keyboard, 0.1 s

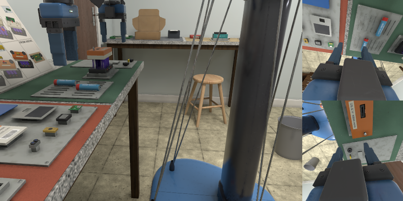R -143 79 902, 1 100 -1, -100 1 9, 65. L -208 95 559, 0 100 0, 9 0 100, 58. Base. Camera 1001, 0 35 94, 100 0 0

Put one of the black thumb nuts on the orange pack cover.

R> d7 f14 w14 x27
